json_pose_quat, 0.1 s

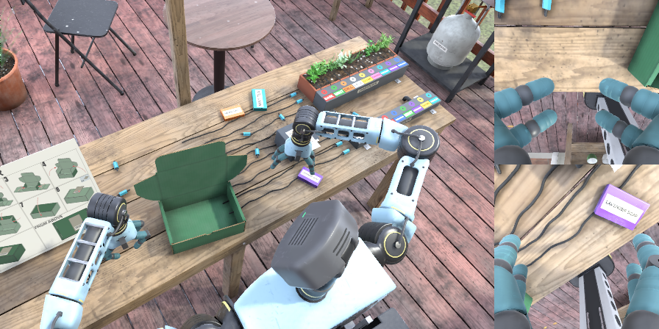R 461 -265 120, 0 0 -100, -60 -80 0, 112, tips 19 -66 131, 19 66 131, -19 66 131, -19 -66 131. L 417 318 149, 0 1 -100, 7 -100 -1, 39, tips 18 27 112, 19 -28 112, -19 -28 112, -19 27 112. Base. Camera -73 283 1171, 47 -32 -82, -48 -88 7
{"right": {"position": [0.461, -0.265, 0.120], "rotation": [0.000, -0.949, 0.314, -0.002], "gripper": 0.112, "thumb": [0.019, -0.066, 0.131], "index": [0.019, 0.066, 0.131], "middle": [-0.019, 0.066, 0.131], "ring": [-0.019, -0.066, 0.131]}, "left": {"position": [0.417, 0.318, 0.149], "rotation": [0.003, -0.999, -0.033, 0.000], "gripper": 0.039, "thumb": [0.018, 0.027, 0.112], "index": [0.019, -0.028, 0.112], "middle": [-0.019, -0.028, 0.112], "ring": [-0.019, 0.027, 0.112]}, "base": [0.000, 0.000, 0.000]}

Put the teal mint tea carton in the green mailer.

{"right": {"position": [0.462, -0.267, 0.119], "rotation": [0.001, -0.949, 0.314, -0.001], "thumb": [0.019, -0.065, 0.131], "ring": [-0.019, -0.065, 0.131]}, "left": {"position": [0.417, 0.316, 0.149], "rotation": [0.004, -0.999, -0.033, 0.000], "thumb": [0.018, 0.028, 0.112]}, "base": [0.005, -0.024, 0.059]}
